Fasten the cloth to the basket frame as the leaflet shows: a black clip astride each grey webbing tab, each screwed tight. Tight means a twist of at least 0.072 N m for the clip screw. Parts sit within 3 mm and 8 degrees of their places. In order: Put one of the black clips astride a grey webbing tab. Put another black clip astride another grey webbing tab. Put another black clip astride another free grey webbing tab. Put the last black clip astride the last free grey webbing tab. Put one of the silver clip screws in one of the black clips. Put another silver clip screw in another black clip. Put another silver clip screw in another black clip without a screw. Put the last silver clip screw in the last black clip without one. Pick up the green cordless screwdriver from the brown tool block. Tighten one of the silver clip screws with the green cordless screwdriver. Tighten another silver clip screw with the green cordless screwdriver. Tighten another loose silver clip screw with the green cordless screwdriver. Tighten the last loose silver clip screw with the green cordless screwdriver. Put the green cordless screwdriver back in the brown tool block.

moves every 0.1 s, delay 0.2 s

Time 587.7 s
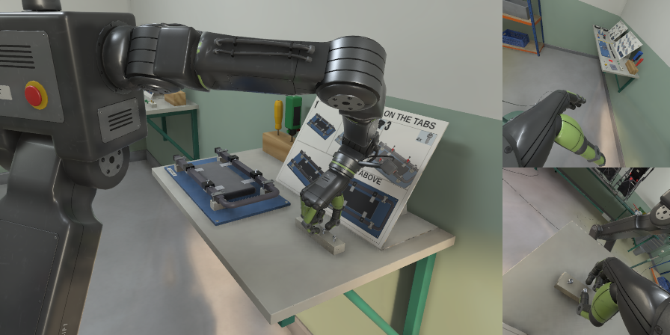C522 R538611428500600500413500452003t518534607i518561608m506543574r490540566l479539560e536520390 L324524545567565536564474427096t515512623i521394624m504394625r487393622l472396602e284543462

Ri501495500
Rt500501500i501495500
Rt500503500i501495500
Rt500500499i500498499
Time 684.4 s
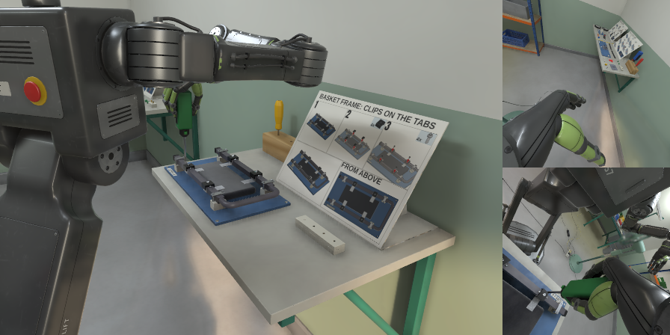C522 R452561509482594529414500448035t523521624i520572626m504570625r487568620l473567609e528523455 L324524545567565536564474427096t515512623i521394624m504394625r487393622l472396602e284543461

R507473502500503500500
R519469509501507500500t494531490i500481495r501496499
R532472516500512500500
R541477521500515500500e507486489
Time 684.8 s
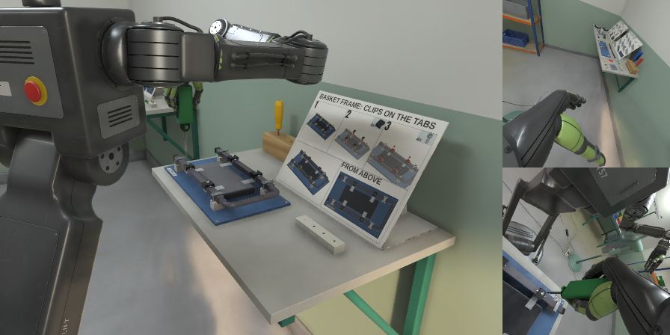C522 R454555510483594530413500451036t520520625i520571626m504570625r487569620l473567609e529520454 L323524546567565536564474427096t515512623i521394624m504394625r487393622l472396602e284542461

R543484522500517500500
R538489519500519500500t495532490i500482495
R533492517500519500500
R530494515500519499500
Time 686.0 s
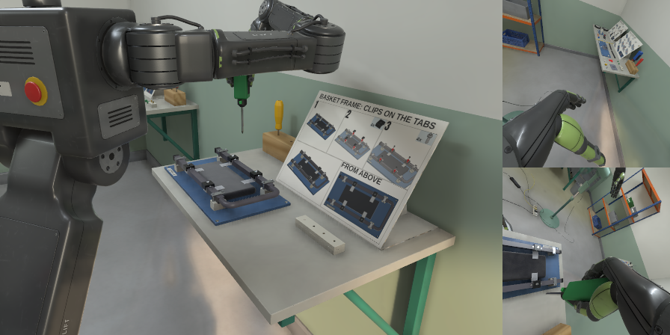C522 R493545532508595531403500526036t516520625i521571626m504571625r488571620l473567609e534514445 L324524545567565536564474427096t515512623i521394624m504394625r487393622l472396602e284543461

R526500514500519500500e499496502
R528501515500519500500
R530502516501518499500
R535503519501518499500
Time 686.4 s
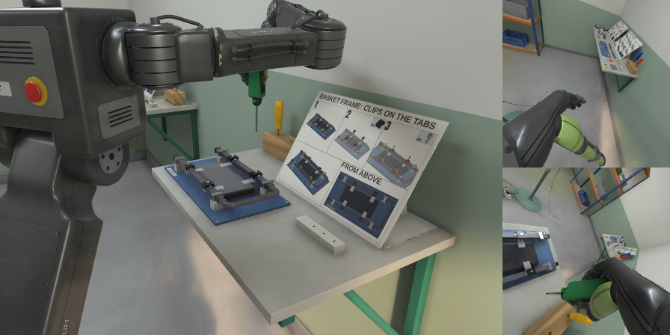C522 R504546538516595527415500552036t516520625i521571626m504571625r488571620l473567609e534512444 L324524545567565536564474427096t515512623i521394624m504394625r487393622l472396602e284543461

R539507522500518500500
R541511523500516500500
R539513522500514500500
R529514515501510500500
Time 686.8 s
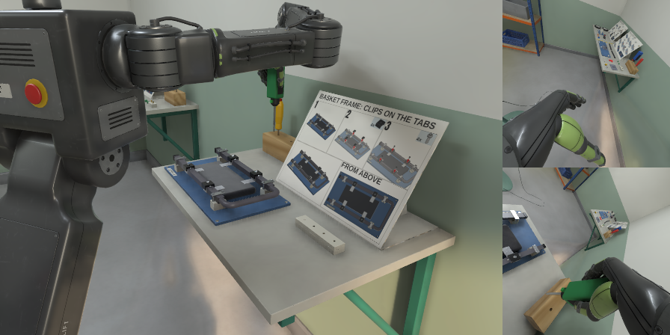C522 R521549548523595520434500575036t516520625i521571626m504571625r488571620l473567609e532512450 L324524545567565536564474427096t515512623i521394624m504394625r487393622l472396602e284543461

R518513509501506499500
R508508503
hold
hold
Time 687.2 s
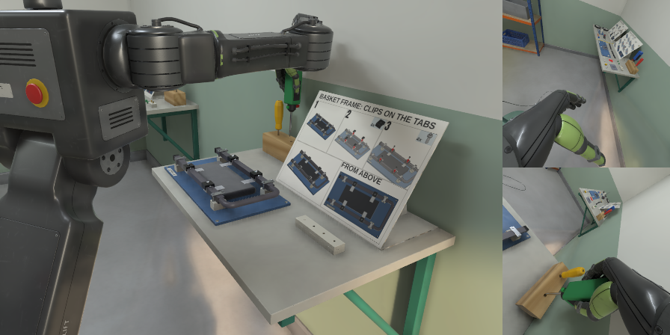C522 R532555555525595517444500583036t516520625i521571626m504571625r488571620l473567609e530515453 L324524546567565536564474427096t515512623i521394624m504394625r487393622l472396602e284543461

R500498498
R500499499
R501500500e499498502
R501502501e498498504
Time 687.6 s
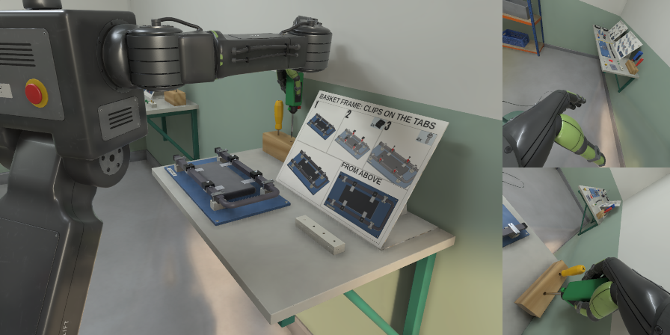C522 R533556555526595518444500583036t516520625i521571626m504571625r488571620l473567609e530515454 L324524545567565536564474427096t515512623i521394624m504394625r487393622l472396602e284543461

R501503501
R500504499
R500502499
R500502498t497532490i500483496r500494499
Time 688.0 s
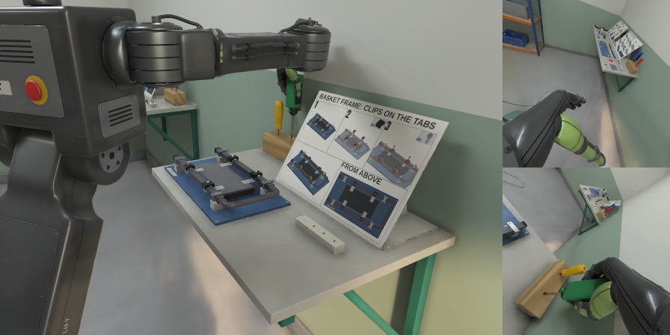C522 R533558556526595517444500583036t516520625i521571626m504571625r488571620l473567609e529515454 L324524546567565536564474427096t515512623i521394624m504394625r487393622l472396602e284543461

R500503498
R500503499
R500502499
hold
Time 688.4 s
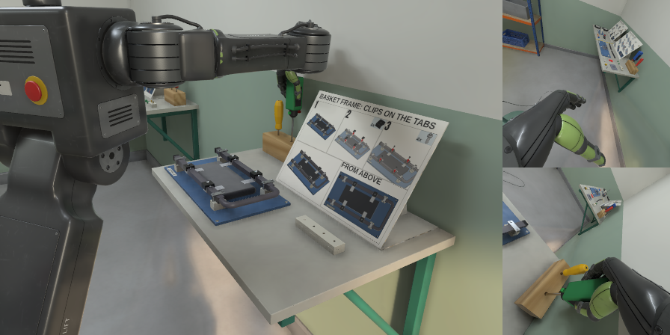C522 R533560556526595518444500583036t515520625i522570626m504571626r487572621l473567609e529516454 L324524545567565536564474427096t515512623i521394624m504394625r487393622l472396602e284543461

hold
R500498498
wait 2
R500506498
R500515498
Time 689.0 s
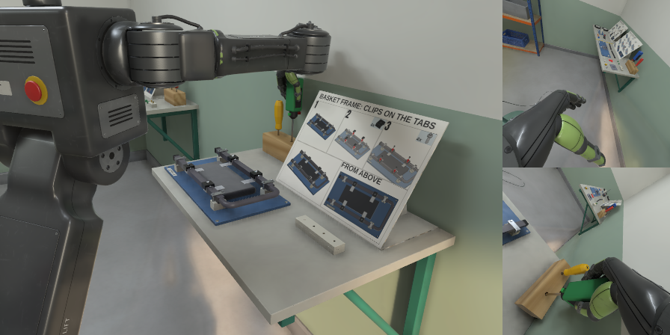C522 R533560556526595518444500583036t515520625i522570626m504571626r487572621l473567609e529516454 L324524545567565536564474427096t515512623i521394624m504394625r487393622l472396602e284543461

R500522498
R500523499
R500521499
R500516499
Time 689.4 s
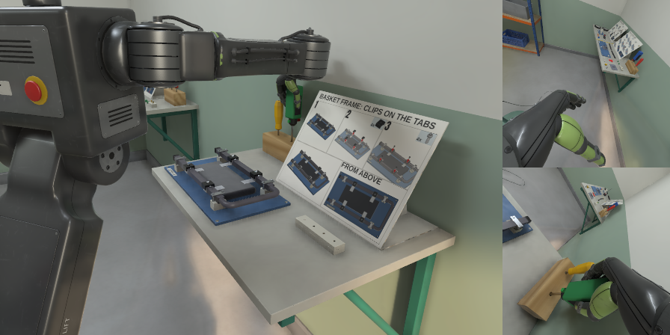C522 R533569556526595518444500583036t515520625i522570626m504571626r487572621l473567609e529521454 L324524545567565536564474427096t515512623i521394624m504394625r487393622l472396602e284543461

R500509498
R500506498
R501502499t499532490r501493498
hold
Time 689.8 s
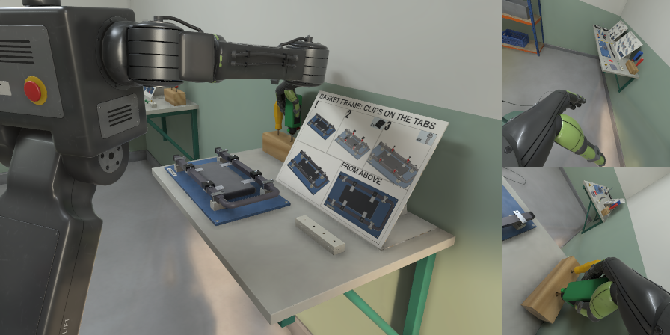C522 R533574556526595518444500583036t515520625i522570626m504571626r487572621l473567609e529523454 L323524545567565536564474427096t515512623i521394624m504394625r487393622l472396602e284543461

hold
R501498499
hold
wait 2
R500498498
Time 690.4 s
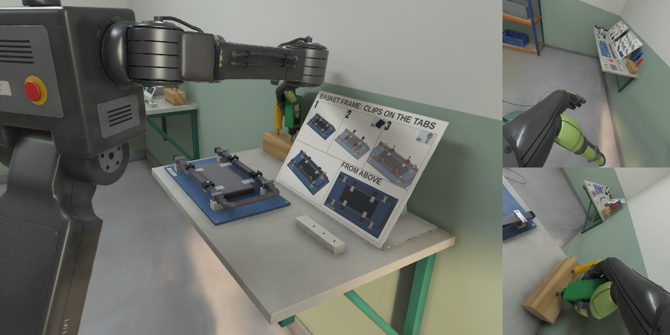C522 R533574556526595518444500583036t515520625i522570626m505571626r488571621l473567609e529523454 L324524546567565536564474427096t515512623i521394624m504394625r487393622l472396602e284542461

hold
Rt500532490
hold
Rt500530492i499484496r500494498
R501499499t500515497i499492498m500496499r500497499
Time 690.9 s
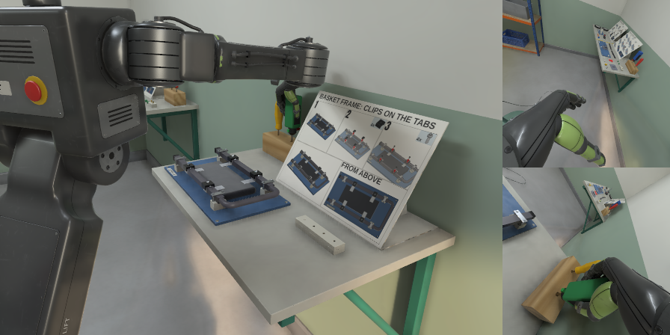C522 R533574556526595518444500583036t515520625i522570626m505571626r488571621l473567609e529523454 L324524545567565536564474427096t515512623i521394624m504394625r487393622l472396602e284542461

Rt499500500i500501500m500501500r500501500
Rt499498500i500502500m500503500r500503500l500503500
Rt499496500i501504500m500504500r500504500l500505500
Rt499491499i500512499m500511499r500512501l500516500
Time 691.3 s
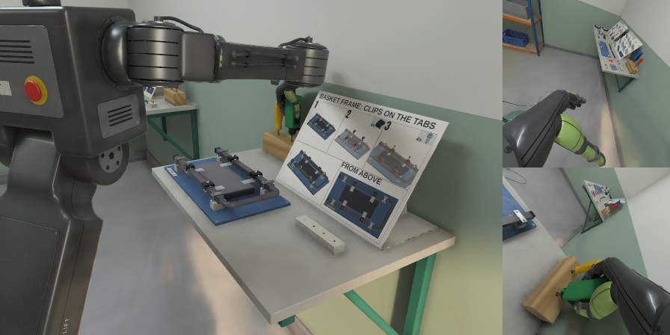C522 R533574556526595518445500583040t515517625i521572626m504573626r487573621l473567609e529523454 L323524545567565536564474427096t515512623i521394624m504394625r487393622l472396602e284543461

Rt500487499i500516499m500513500r500514501l500517501
Rt500491500i499511500r500510501
Rt501497500
Rl500503499
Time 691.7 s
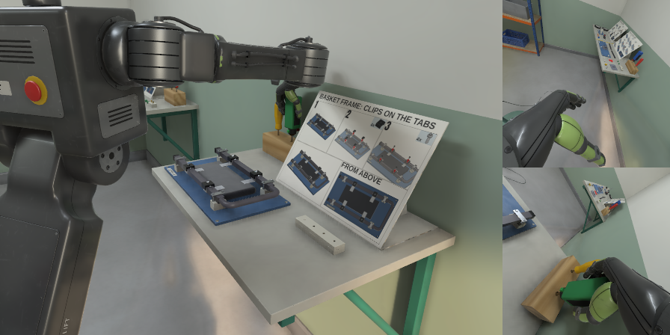C522 R533574556526595518445500583066t515506624i521587625m504586626r487587622l472586610e529523454 L324524545567565536564474427096t515512623i521394624m504394625r487393622l472396602e284542461

Rt500501500i500499500l500503499
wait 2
R500483499
R501466499
R501453498
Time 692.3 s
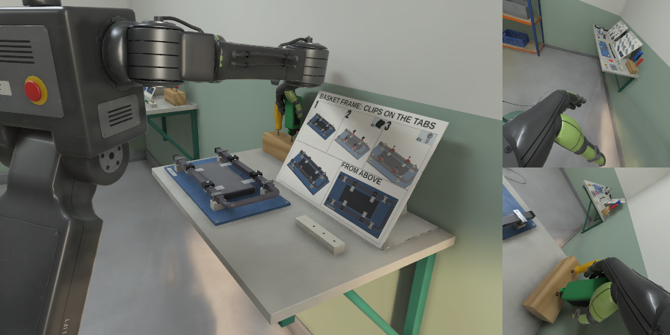C522 R533572556526595517444500583066t515506624i521587626m504587626r487587622l473587610e529522454 L324524545567565536564474427096t515512623i521394624m504394625r487393622l472396602e284542461

R499449495501500502500
R495449486506499506500e511484483
R492455477509498509500e516491468
R493466476509498508500e514496469
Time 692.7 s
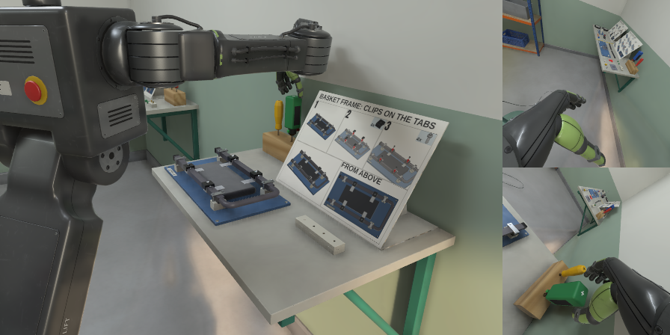C522 R532552554523595521444495583066t515506624i521587626m504587626r487588622l473587610e531515451 L323524546567565536564474427096t515512623i521394624m504394625r487393622l472396602e284542461

R494477481506499505500
R496488490
hold
R500500500
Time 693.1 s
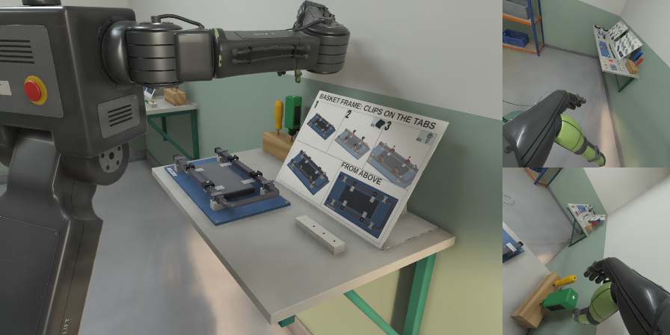C522 R529541546515594530443483581066t515506624i521587626m504587626r487588622l473587610e535514442 L324524545567565536564474427096t515512623i521394624m504394625r487393622l472396602e284542461

R501499499500500501500
hold
hold
R500499498
